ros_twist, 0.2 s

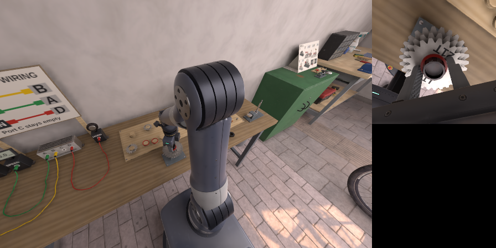R 393 9 102, 0 0 -100, 77 -64 0, 42. Base. Camera 12 117 688, 62 -31 -72, -45 -89 0

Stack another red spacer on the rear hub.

twist: {linear: {x: 0.000, y: 0.000, z: 0.000}, angular: {x: 0.00, y: 0.00, z: 0.00}}
gripper: {position: 0.057}
cmd_vel: {linear: {x: 0.000, y: 0.000}, angular: {z: 0.00}}
